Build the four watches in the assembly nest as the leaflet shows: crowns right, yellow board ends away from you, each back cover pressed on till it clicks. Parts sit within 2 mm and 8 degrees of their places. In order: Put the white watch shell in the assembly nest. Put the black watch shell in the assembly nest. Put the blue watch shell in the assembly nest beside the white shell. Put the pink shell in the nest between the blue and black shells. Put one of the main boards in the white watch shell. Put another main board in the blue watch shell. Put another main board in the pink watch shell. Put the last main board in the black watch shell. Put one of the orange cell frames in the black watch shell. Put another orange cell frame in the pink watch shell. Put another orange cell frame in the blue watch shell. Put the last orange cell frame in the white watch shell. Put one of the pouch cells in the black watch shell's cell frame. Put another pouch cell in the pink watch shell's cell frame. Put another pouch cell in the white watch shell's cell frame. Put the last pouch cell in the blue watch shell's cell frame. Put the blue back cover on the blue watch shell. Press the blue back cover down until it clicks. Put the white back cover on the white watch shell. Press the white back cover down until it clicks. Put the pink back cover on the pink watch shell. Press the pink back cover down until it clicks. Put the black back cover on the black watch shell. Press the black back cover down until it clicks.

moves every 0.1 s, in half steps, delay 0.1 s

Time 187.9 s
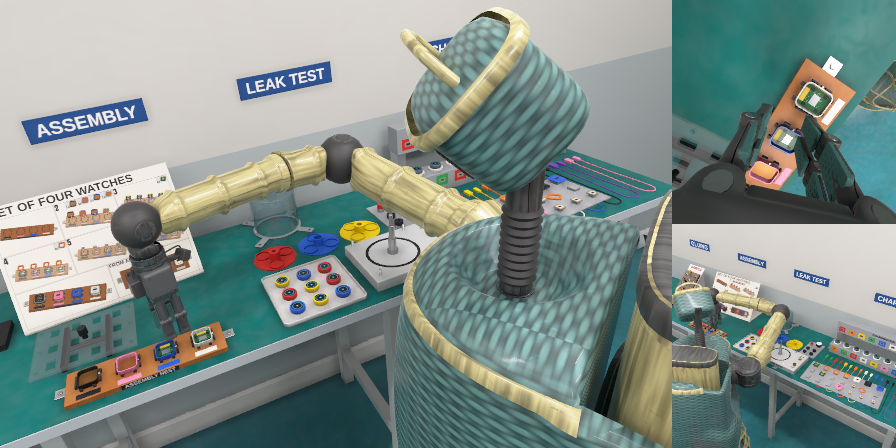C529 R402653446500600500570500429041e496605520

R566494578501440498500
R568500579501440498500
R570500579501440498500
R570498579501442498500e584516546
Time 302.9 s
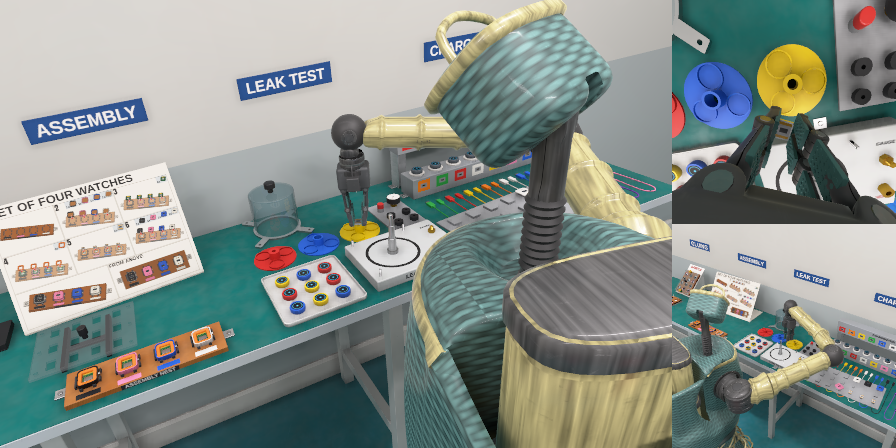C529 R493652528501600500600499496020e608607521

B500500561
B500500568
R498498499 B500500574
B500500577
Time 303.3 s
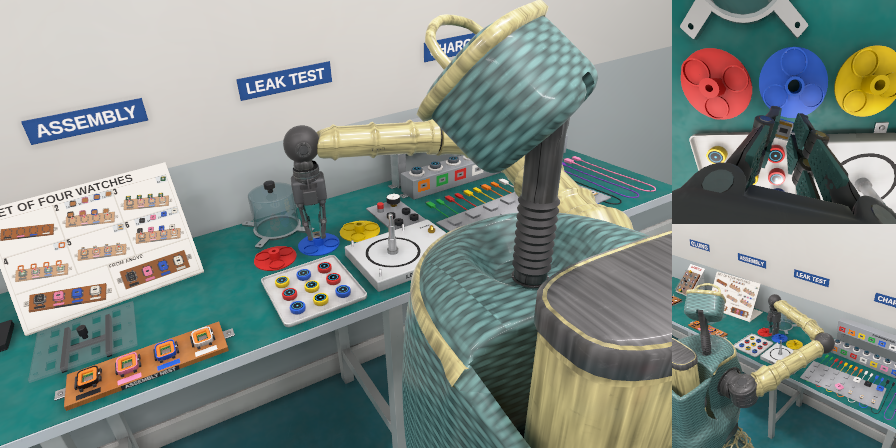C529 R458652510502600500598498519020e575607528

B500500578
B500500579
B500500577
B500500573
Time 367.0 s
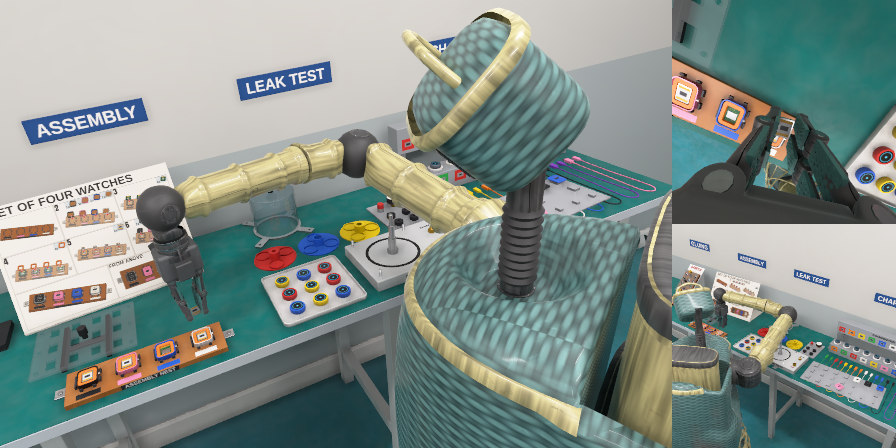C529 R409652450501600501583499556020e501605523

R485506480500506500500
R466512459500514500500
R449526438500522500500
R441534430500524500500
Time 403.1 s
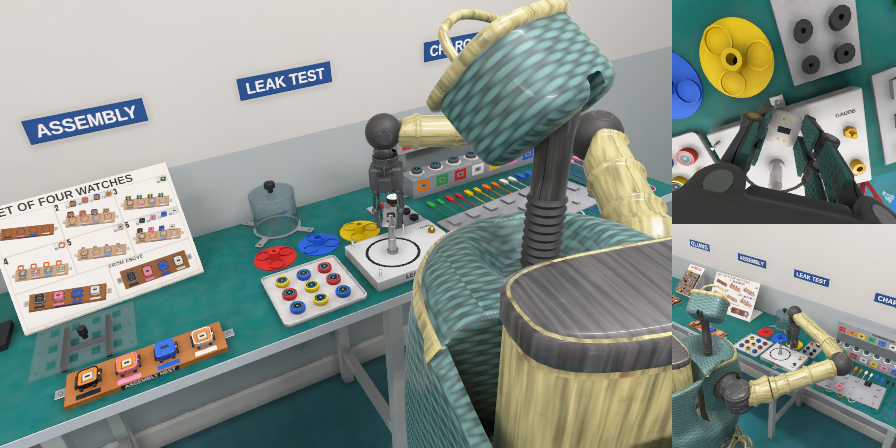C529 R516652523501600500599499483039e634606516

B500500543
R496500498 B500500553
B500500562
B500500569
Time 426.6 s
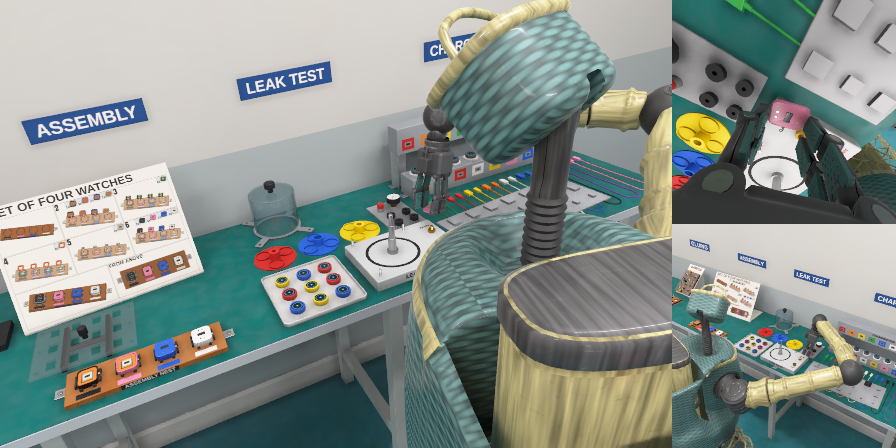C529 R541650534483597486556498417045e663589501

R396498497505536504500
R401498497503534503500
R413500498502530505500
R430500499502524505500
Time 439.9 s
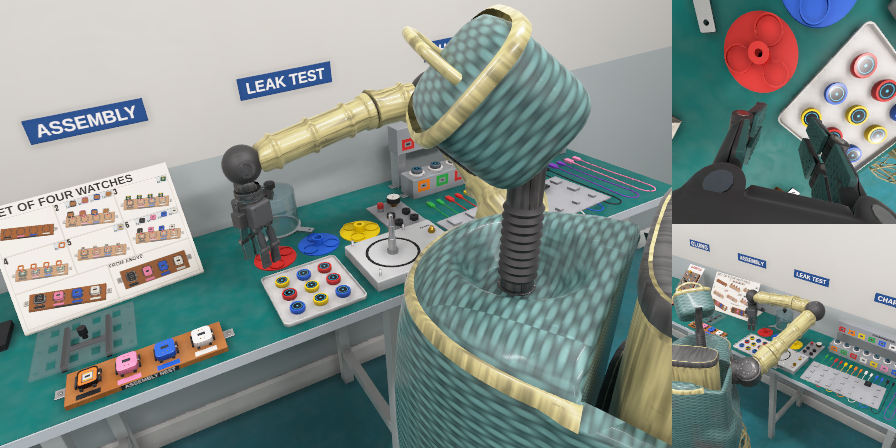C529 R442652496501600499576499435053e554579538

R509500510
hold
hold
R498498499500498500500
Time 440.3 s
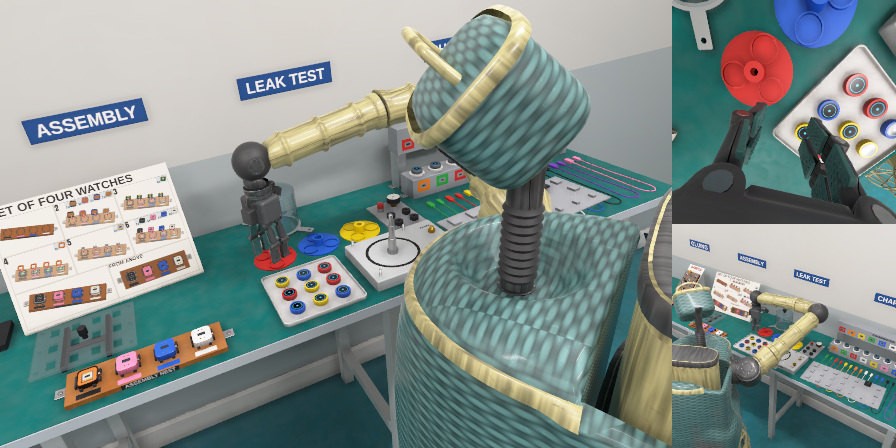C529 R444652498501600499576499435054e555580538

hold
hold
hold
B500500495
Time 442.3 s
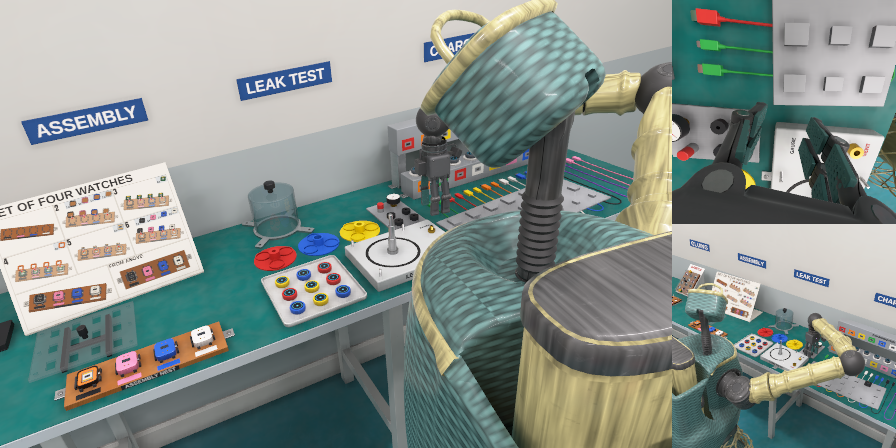C529 R558652538501600498517498401053e669580497

R496498498 B500500463
B500500474
R496500500 B500500486
R496500500
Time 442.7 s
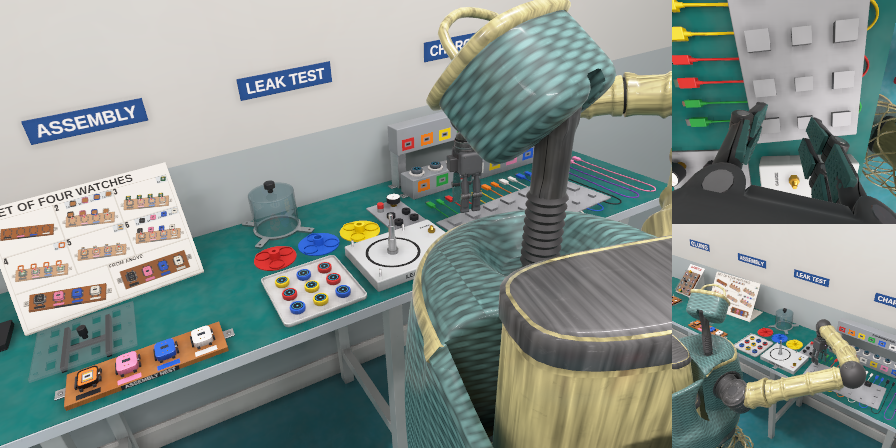C529 R573652537500600499508499400054e680580487

hold
hold
hold
R517498510500496500500
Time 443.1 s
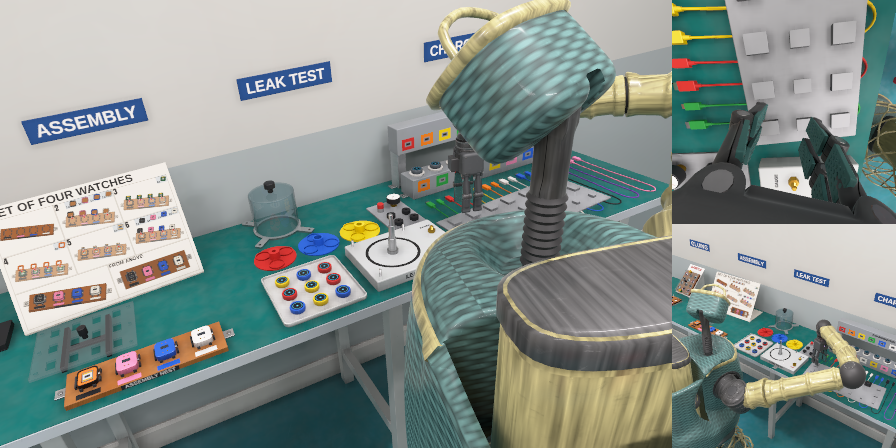C529 R572652537501600498508498400054e679580487

R537498525500494500500
R564498542500490500500
R584500553500486500500
R590502558500484500500
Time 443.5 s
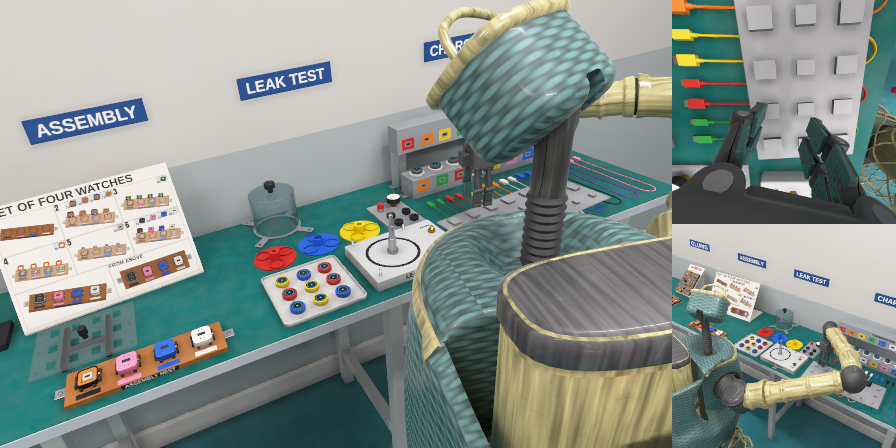C529 R585651545500600498516498401053e686583483

R590504558500484500500
R589506560501484498500
R591508560501482498500e529526484
R592512559501484498500e529530484
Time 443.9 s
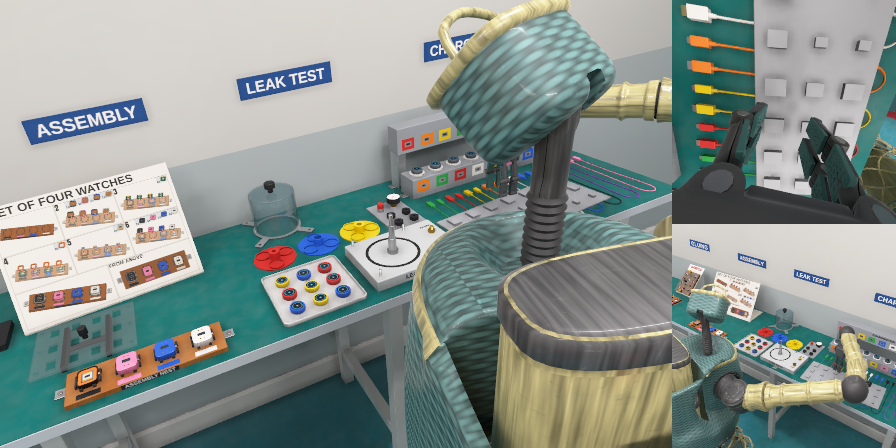C529 R607653560500600498530498405053e693588479

R592516559503484499500
R588516557503484499500
R587516556501484498500
R581520554501486498500
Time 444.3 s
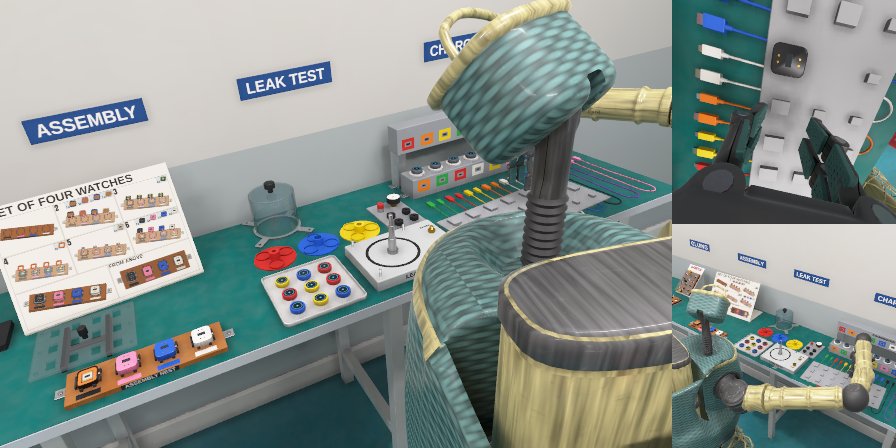C529 R625656570500600498540498408053e698593476

R571520547500488500500
R551514534501490498500
R529506519503494499500
R509500509
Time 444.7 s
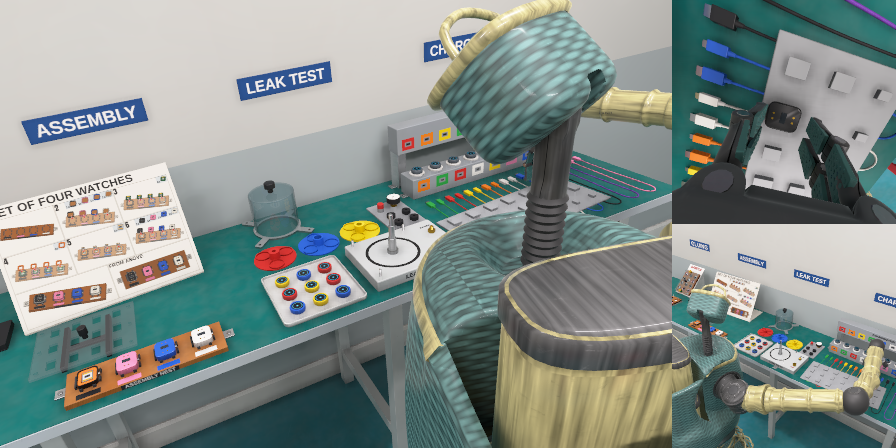C529 R637660578500600499546499411054e699595476

hold
R496500500
hold
R496500498
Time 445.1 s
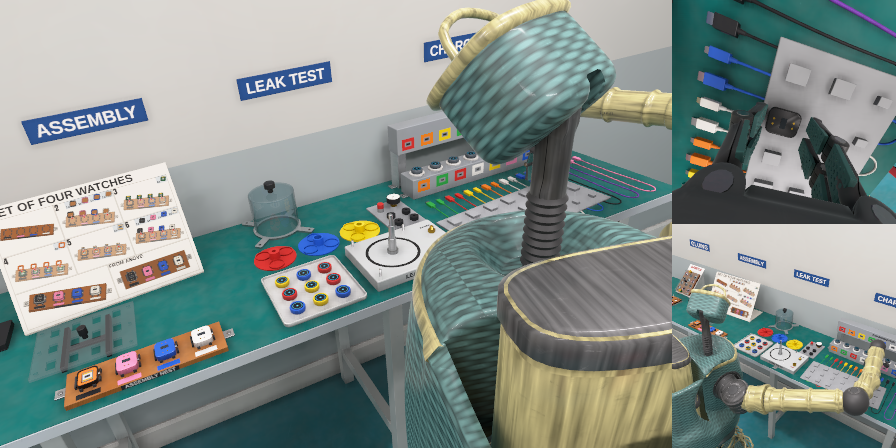C529 R637660579500600499546499411053e698595476

R497506501
R497514501
R497518501
R497514501
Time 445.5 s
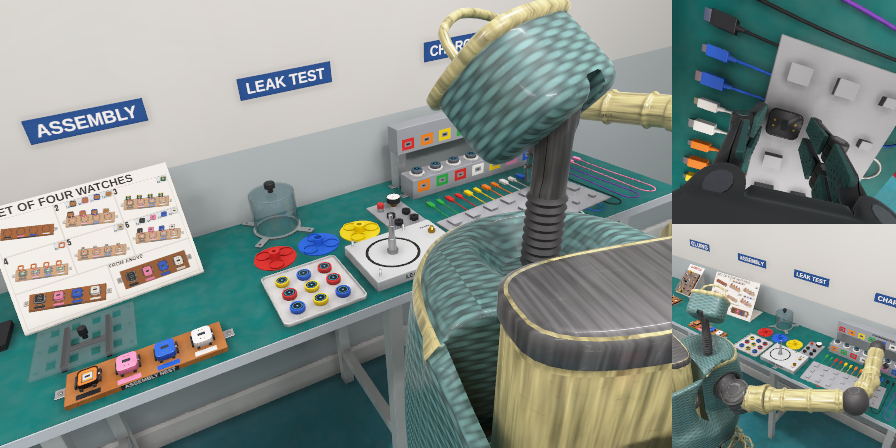C529 R637663579501600499546499411054e698596477

R499508502
R500504500
hold
R498498499498500499489
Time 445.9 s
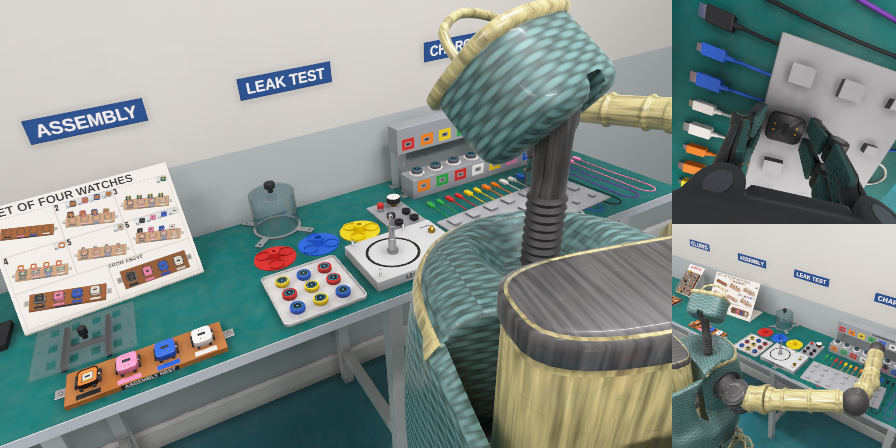C529 R637664579500600499546499411054e698597477

R498498499
hold
R501500498
hold
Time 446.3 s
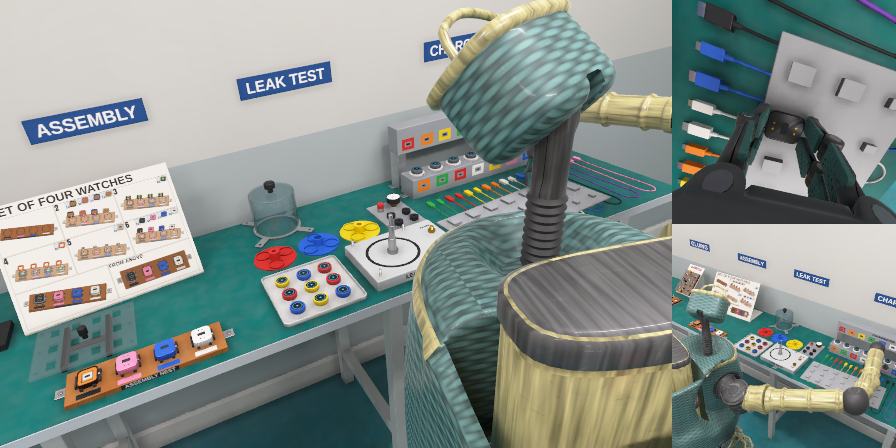C529 R637664579501600498546498411046e698597477

R500500500500500500496
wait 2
R491488496
R482476492502502501500
R459474484503506499500
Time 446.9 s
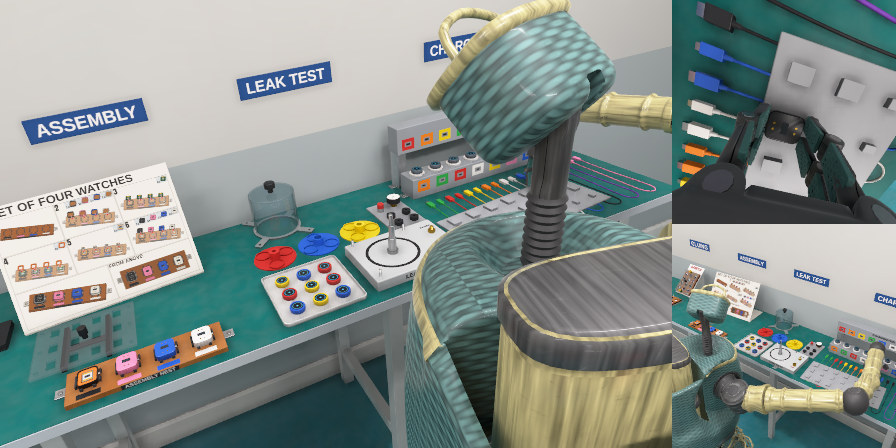C529 R636663578501600498546498411046e698596477

R436482476500508500500
R411486469498510499500e476488520
R393484461500514500500
R383484454500516500500
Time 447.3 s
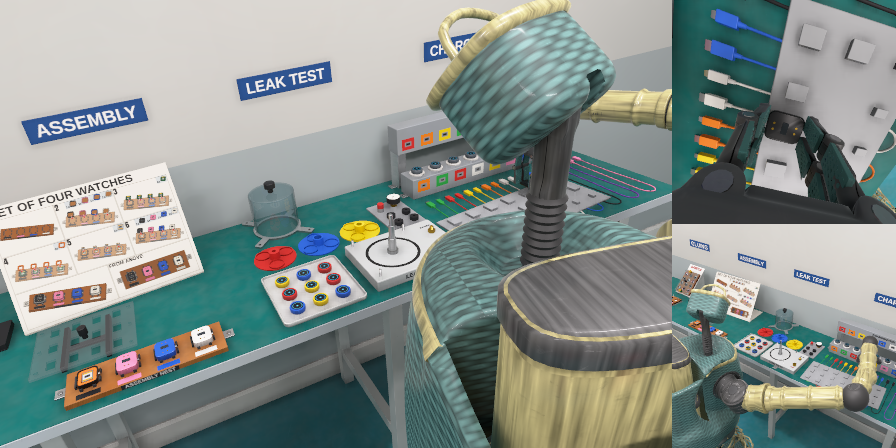C529 R617658572501600499539499408046e693592481

R379482452499516502500
R376476453499516502500
R375472455499516502500
R374478454499516502500e441474535
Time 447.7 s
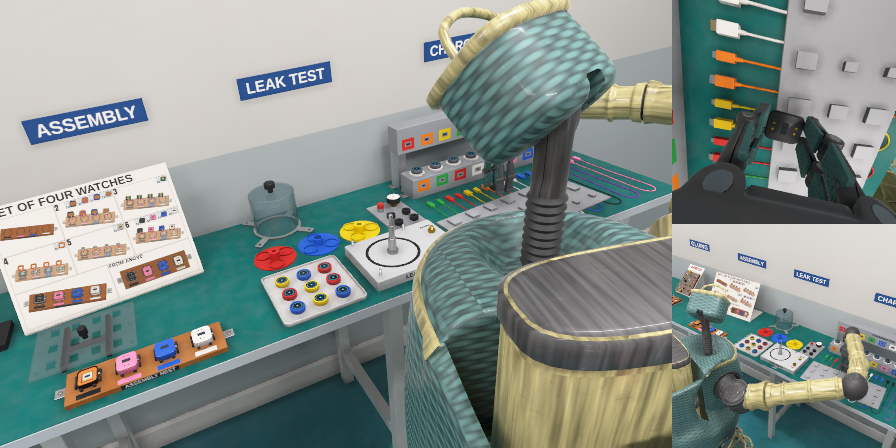C529 R594654563501600499528499404046e682585487

R374492454499516502500e435480537
R376500453499516502500e429478536
R376500453500516500500e423478536
R374498454500516500500
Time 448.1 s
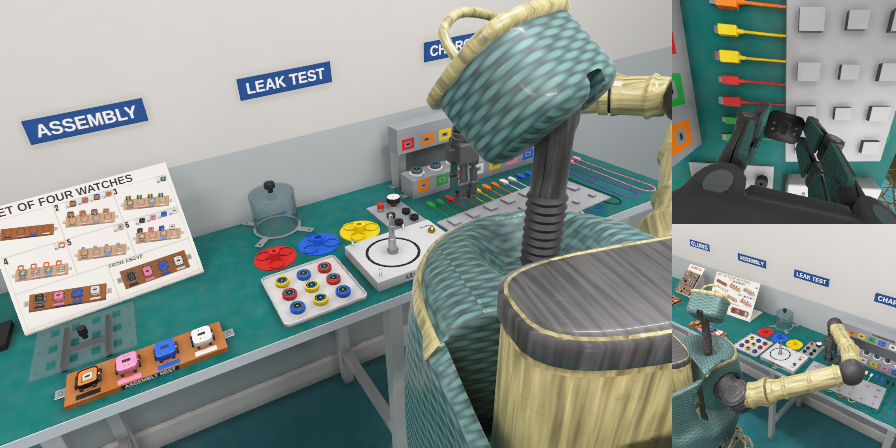C529 R567652553501600499516499401046e667580495

R374498453499516502500
R376496453499516502500
R378496454499516502500
R382498456499516502500
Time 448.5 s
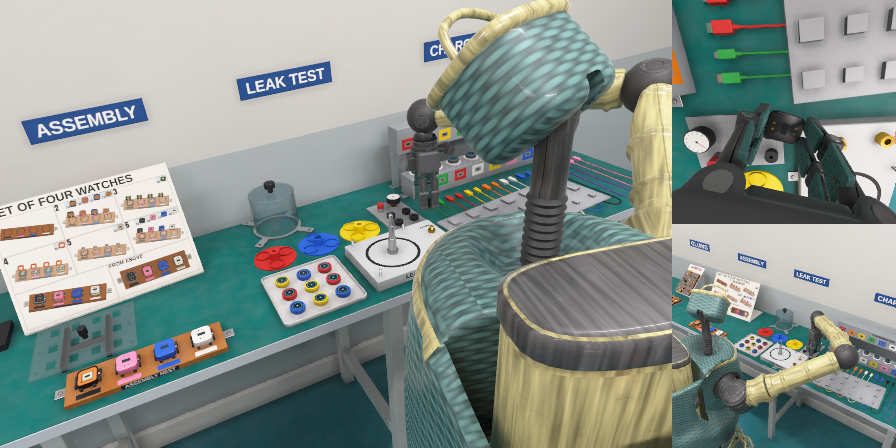C529 R537652542501600498502498400046e647574502

R387500458502514501500
R403500463502512501500
R420500469499510502500
R445500480499508502500
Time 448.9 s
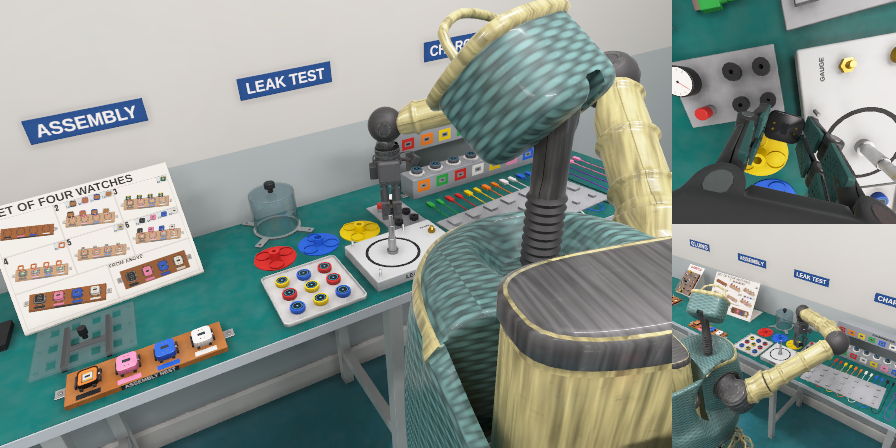C529 R517652535501600499494499400046e628571505

R469500491
R486500496
hold
hold
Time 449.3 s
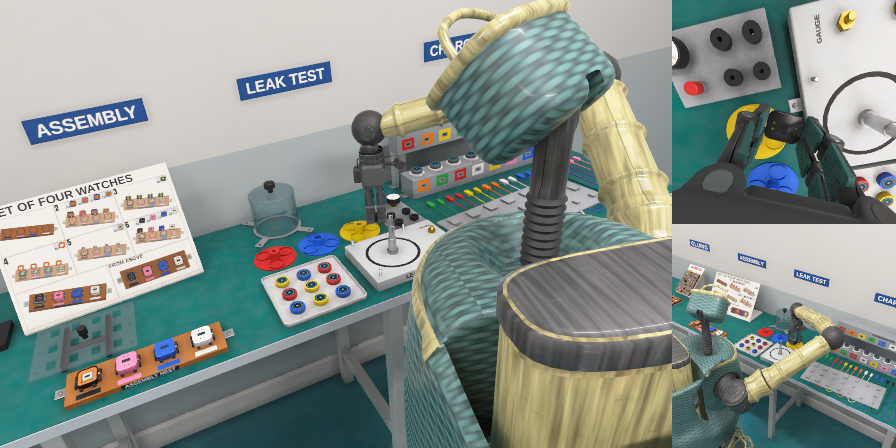C529 R511652533501600498491498400046e624571505

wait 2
R503500499
R504500500
R504498502
hold
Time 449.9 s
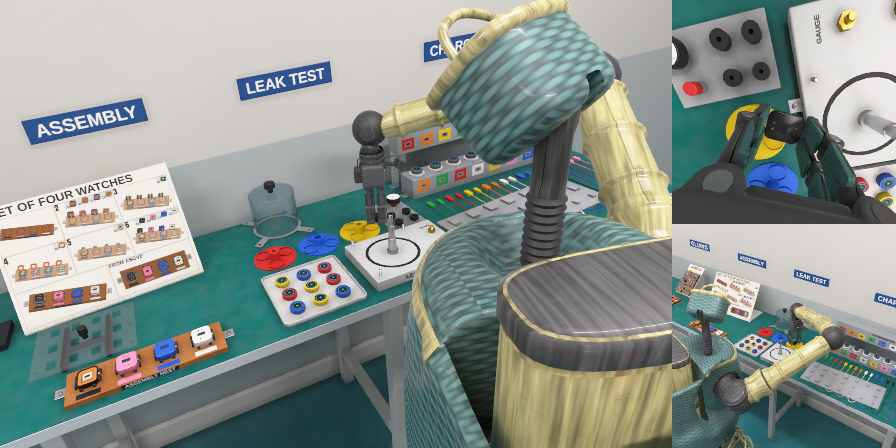C529 R512652533500600498491498400046e625571505

R500500500
hold
R498500499
B500500505
B500500516
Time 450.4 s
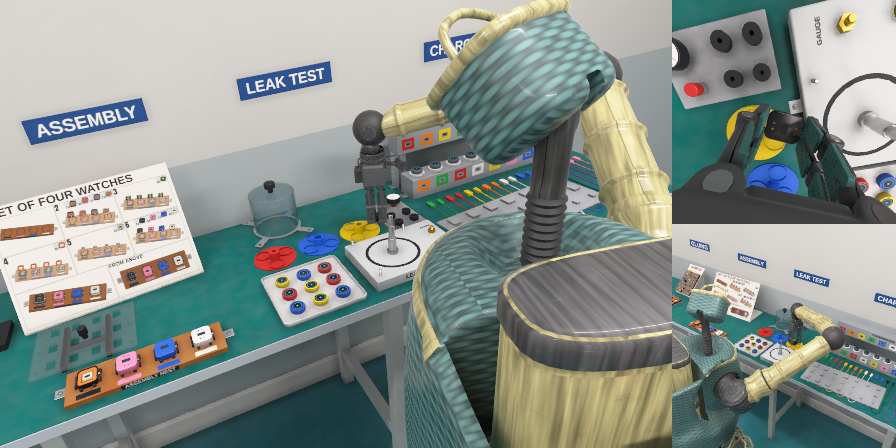C529 R511652533500600498492498400046e624571505

B500500528
R496500498 B500500539
R496500498 B500500549
B500500557
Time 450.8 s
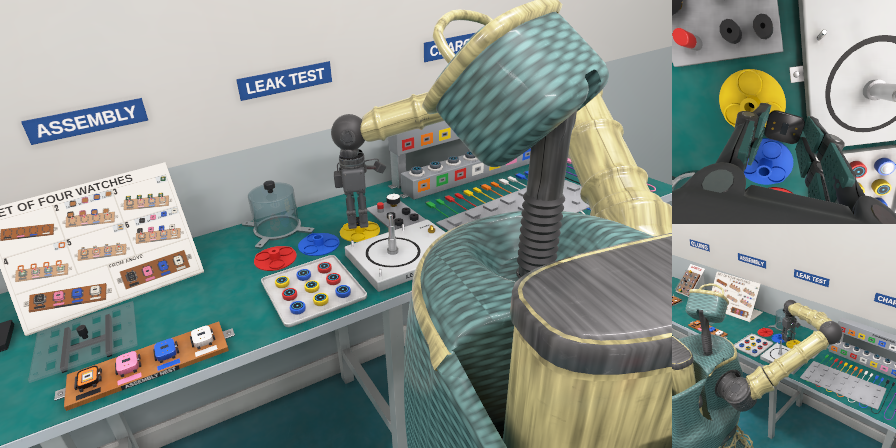C529 R492652527501600498503498400046e608571512

R498500499 B500500565
R498500499 B500500571
B500500575
B500500578
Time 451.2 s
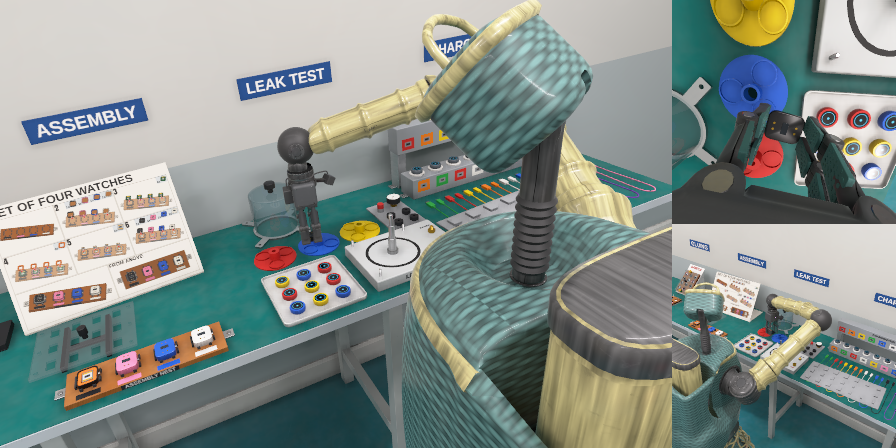C529 R459652510501600499524498403046e575571520

R499498497 B500500579
B500500578
B500500574
R502500501 B500500571
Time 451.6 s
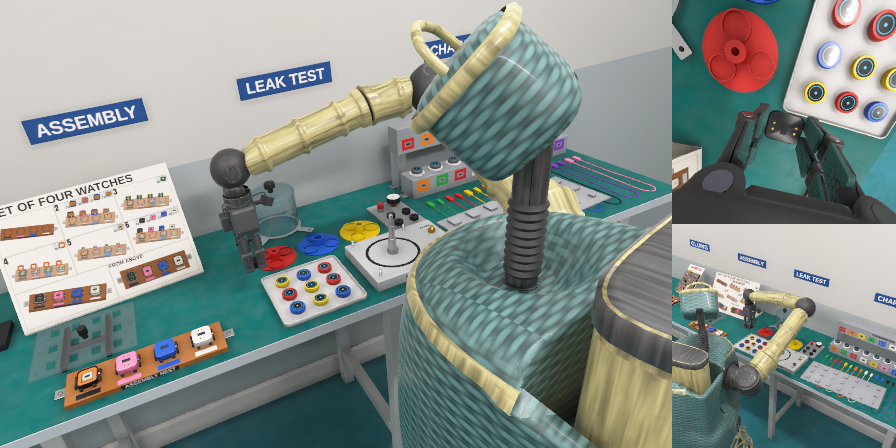C529 R427652483502600499546498411046e538570520

B500500564
B500500556
R502498501 B500500547
R502498501499500502500 B500500537
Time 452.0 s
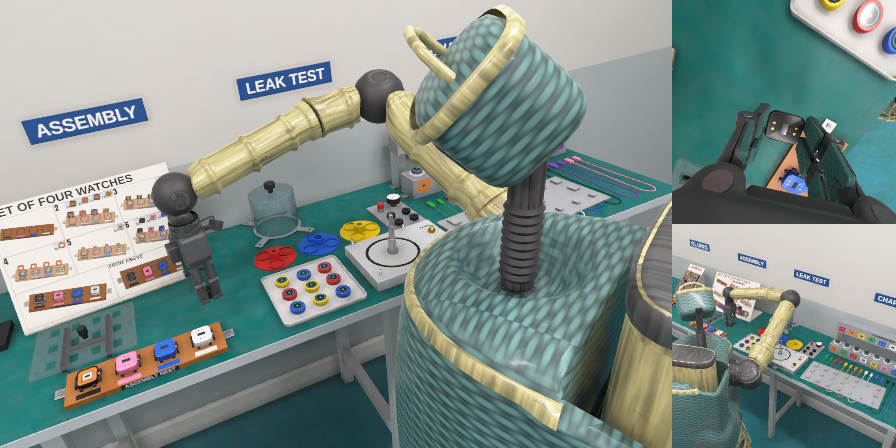C529 R407652457502600499561498421046e511570515

B500500526
R501500503 B500500514
R503500503
hold
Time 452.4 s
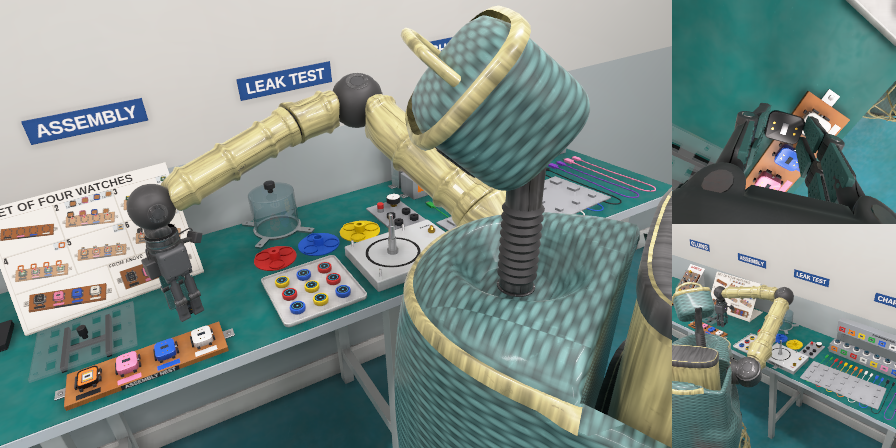C529 R404652452501600499564499423046e504571513

hold
hold
R485500489500502500500
R469498475500506500500
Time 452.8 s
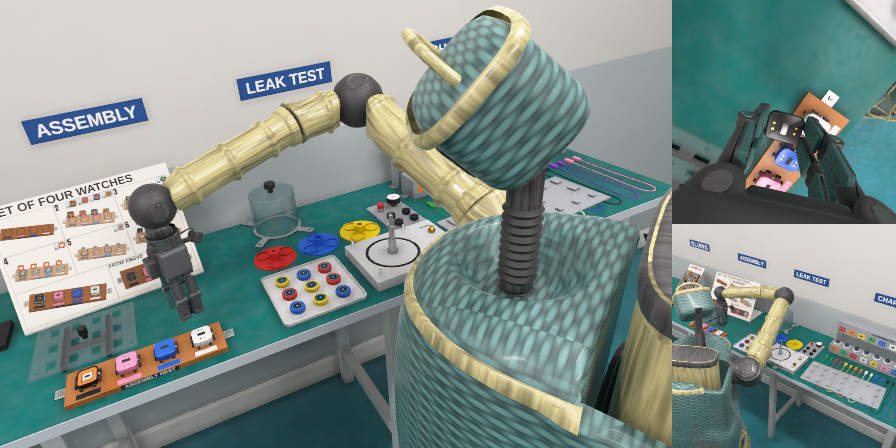C529 R403652452501600499564498423046e503571512

R450500460501510498500
R433500448501512498500
R427504443500514500500
R427508443499514502500
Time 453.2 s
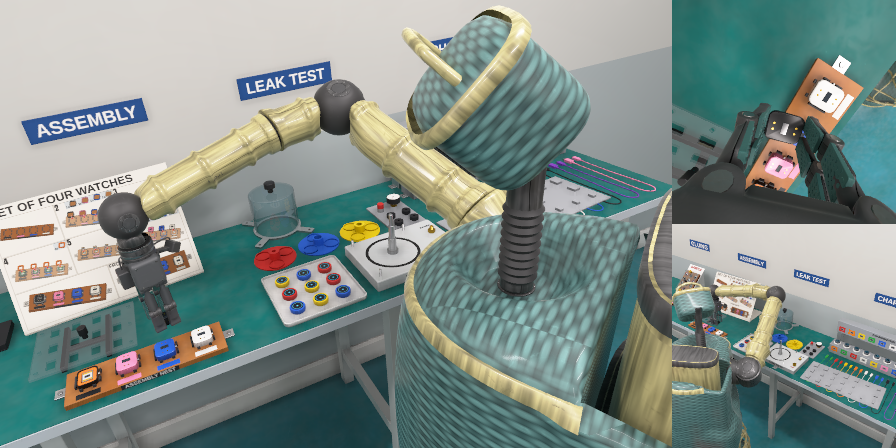C529 R389652442503600499557497418046e490572501

R429510444499514502500
R426512445502514501500
R425518442502514501500
R428520441500514500500
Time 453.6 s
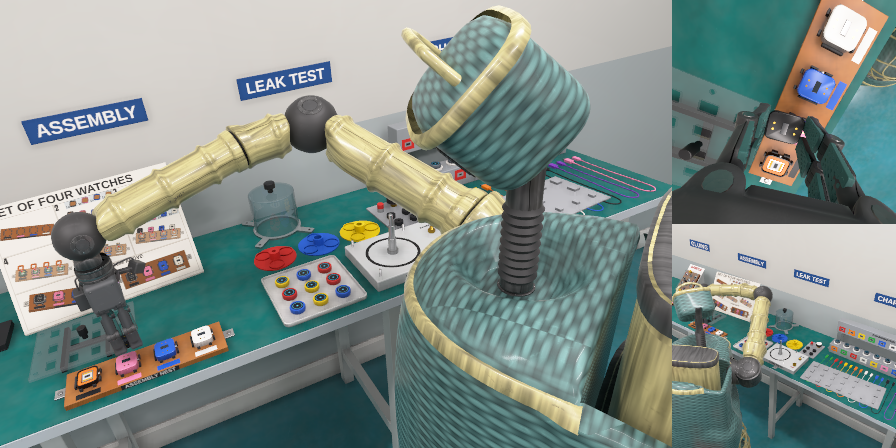C529 R373655430503600499548497412046e475576487

R433520448500512500500
R443518457502510501500
R459514469501508503500
R477510483
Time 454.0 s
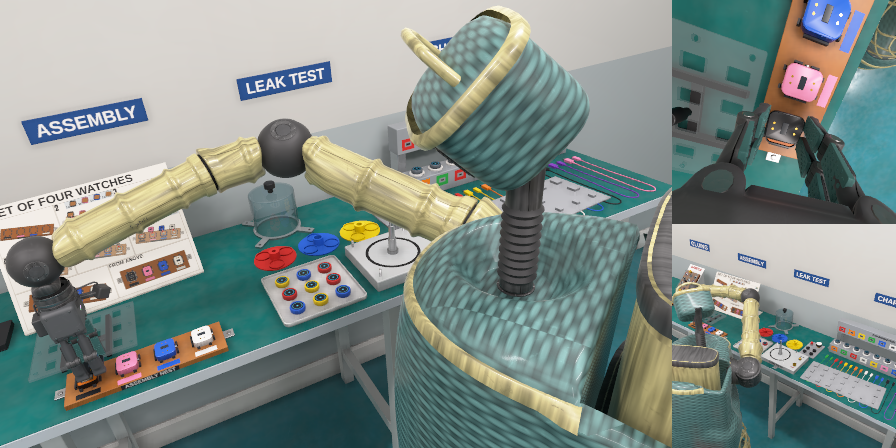C529 R361659420504600499541497409046e465581473

R491506496499502502500
hold
hold
hold
R500498500
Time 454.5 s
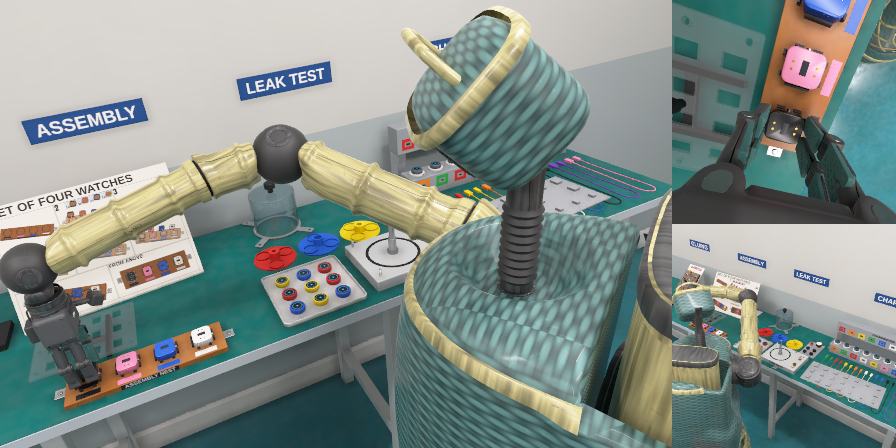C529 R360660419503600499540497408046e464582473

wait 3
R498502499
R498506499
R500508500
R500506500
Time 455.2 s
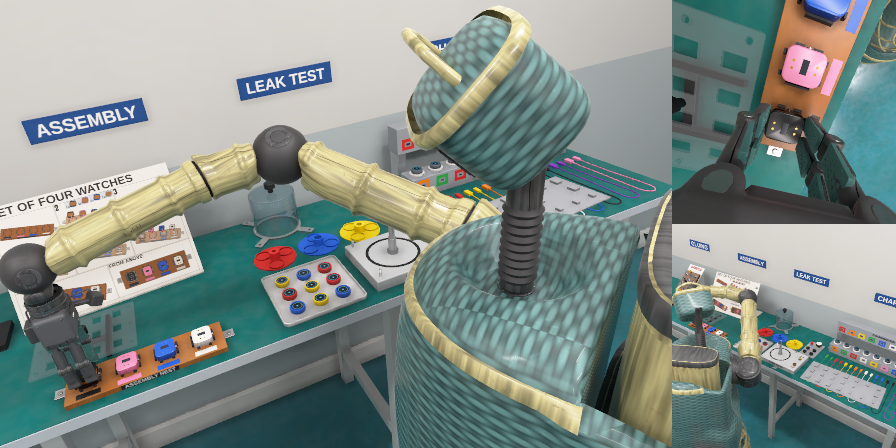C529 R360661419503600499540497408046e464583473

hold
hold
hold
hold
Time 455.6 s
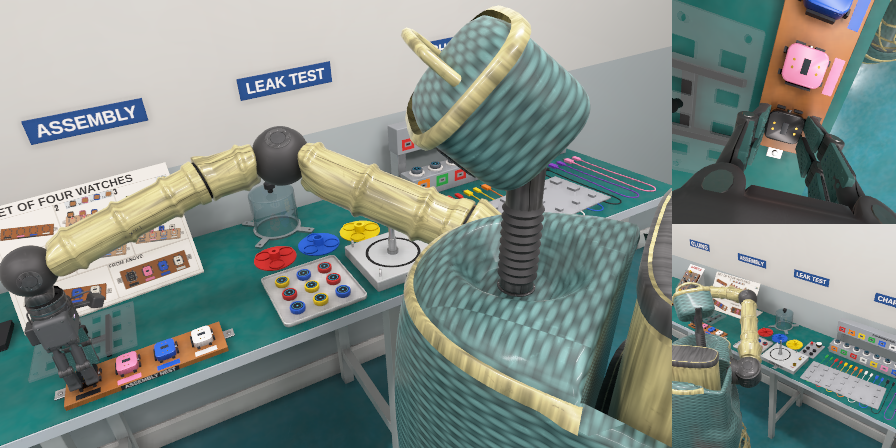C529 R360661419503600499540497408046e464583472

hold
R501500498
hold
hold
hold
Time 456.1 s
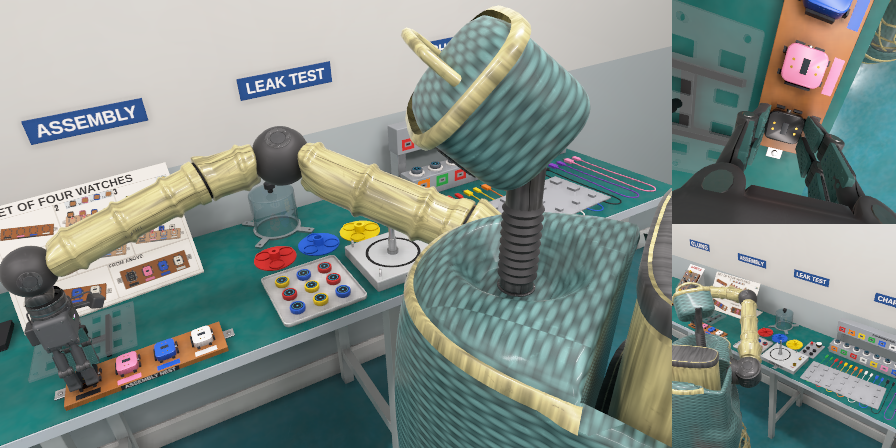C529 R360661419503600499540497408046e464583472

R499500497500500500510
R499500497500500500506
hold
hold
R502500501
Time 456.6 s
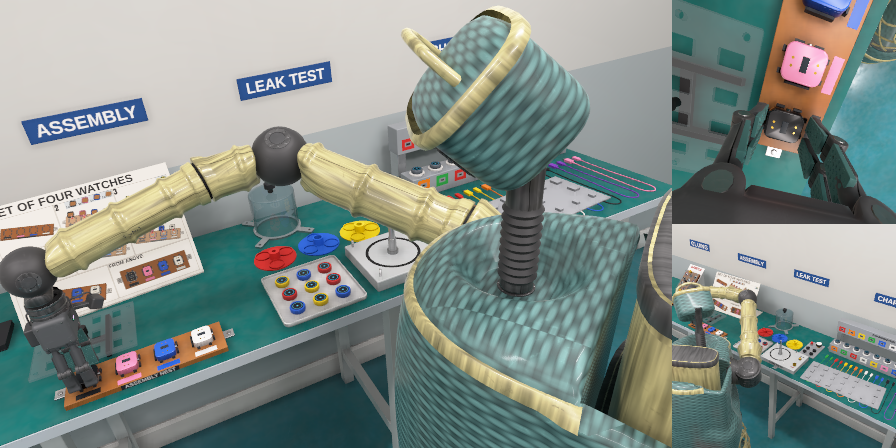C529 R360661419503600499540497408052e464583472

hold
hold
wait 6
R499492502
R501484503
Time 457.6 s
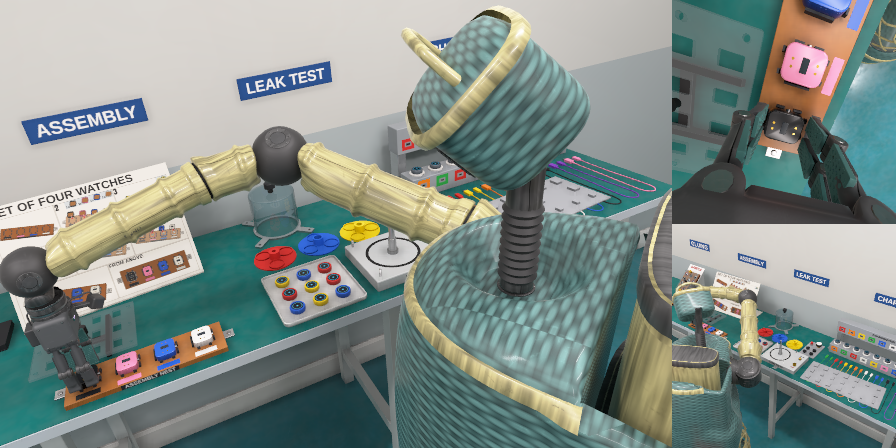C529 R360661419503600499540497408052e464583472

R504486502501502503500
R504494500
R503498499501500503500
R501500498
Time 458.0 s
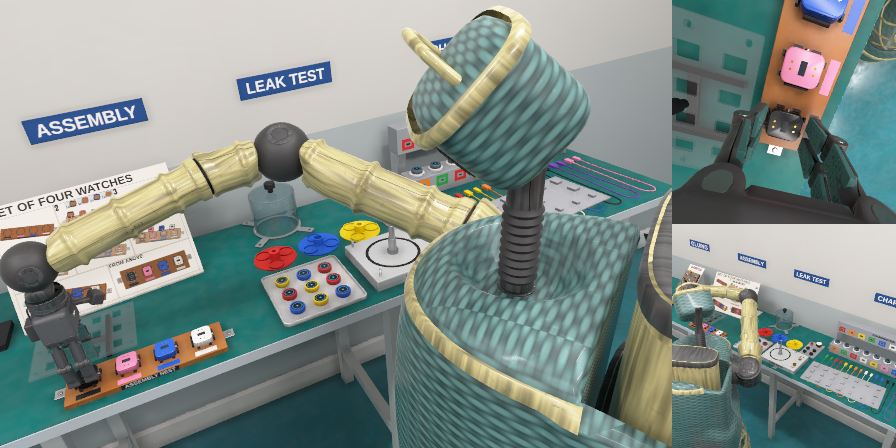C529 R360659419502600499539498408052e465581473

hold
R500500500500500500464
hold
hold
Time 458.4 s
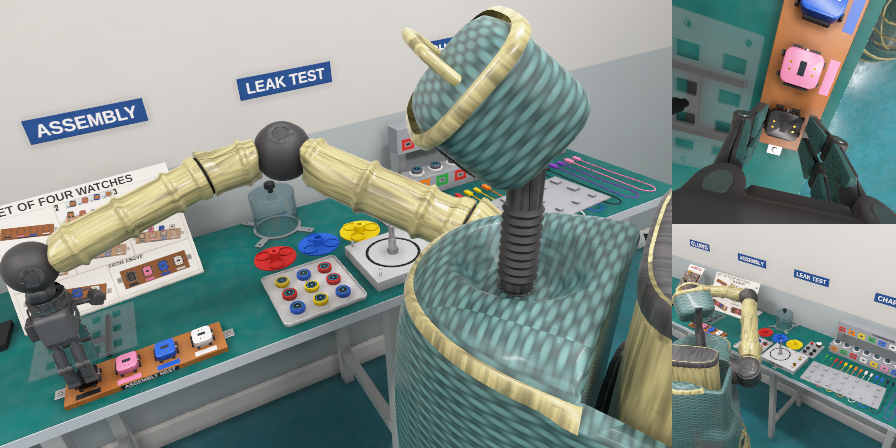C529 R360659419501600499539499408044e465581473

hold
R500502500
R500504500
R500508500
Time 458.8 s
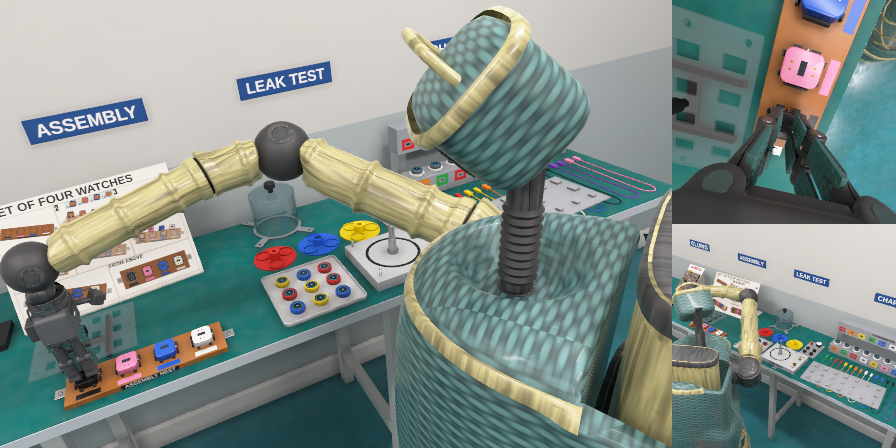C529 R360659419501600499539499408016e465581473

R500510500
R500512500
R500516500
R500522500
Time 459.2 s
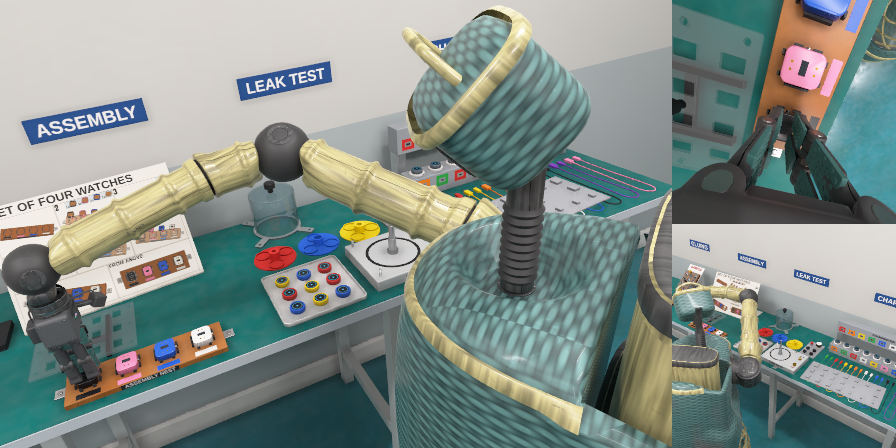C529 R360660419501600499539499408016e465582473

R500526500
R500526500
hold
R500528500
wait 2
R500504500
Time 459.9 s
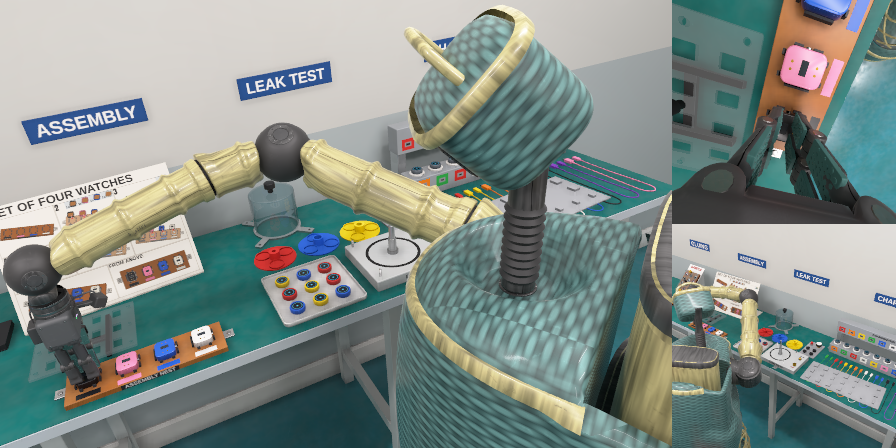C529 R360661419500600499539499408016e465582474

R502482501
R504470502500490500500
R507464503500476500540
R511464505500460500540
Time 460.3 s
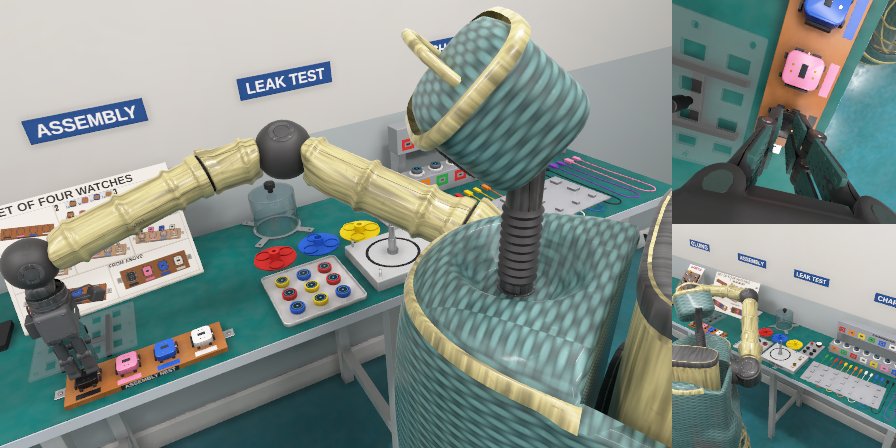C529 R361656420501600499547499412019e466580474

R514460508500446500540
R518454508500438500540
R517454506500436500540
R517458510501432498539
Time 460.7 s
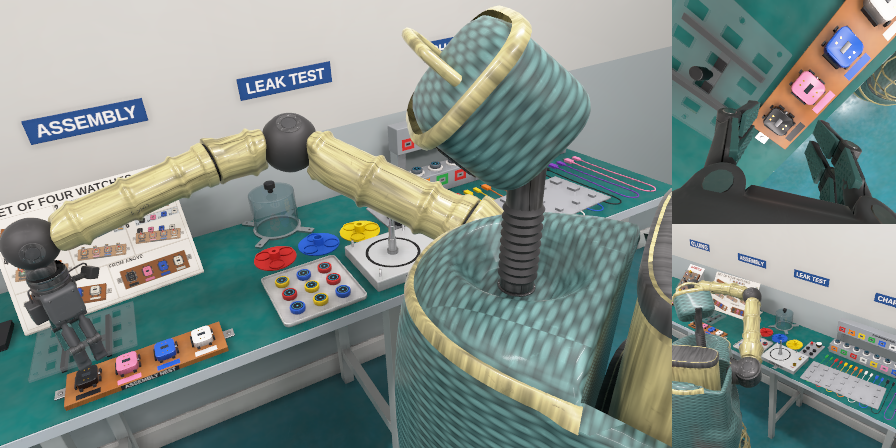C529 R364646421501600500580499440095e469578478

R519460511501426498500
R523464512501422498500
R523470512500418500500
R523476512500418500500
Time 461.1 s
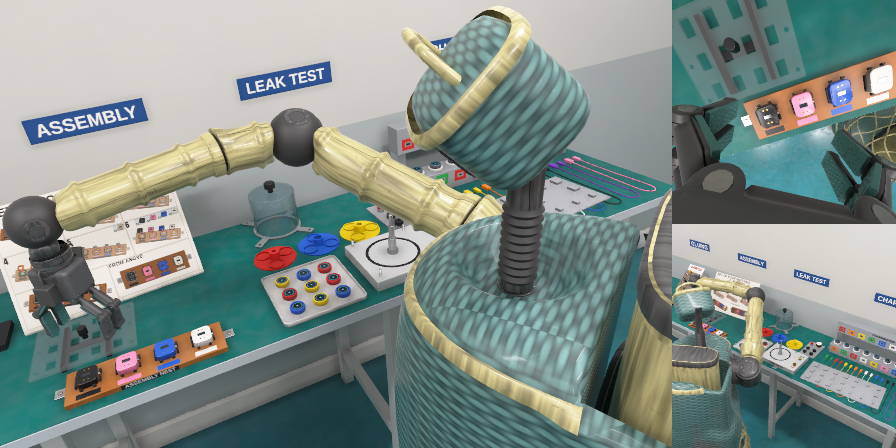C529 R369638424501600500600499495110e472578484

R521484512501424498500
R514494508501444498500
R507500503501466498500
R504500502501484498500
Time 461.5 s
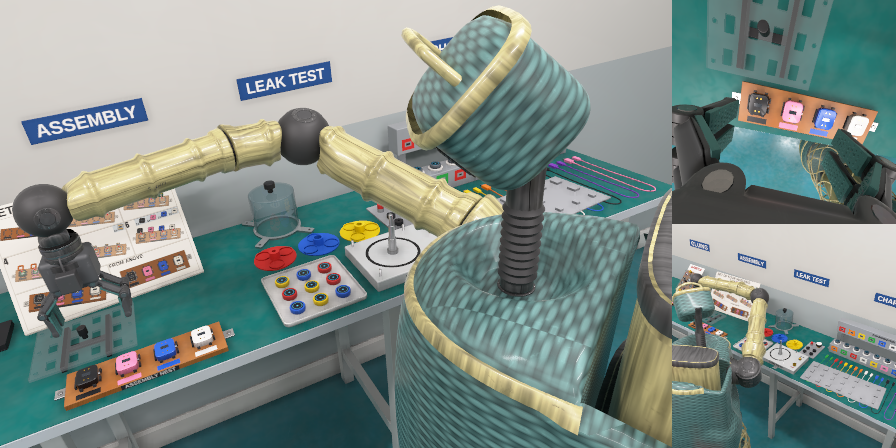C529 R372636426501600501593499538110e474580488

hold
hold
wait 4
R501500498
hold
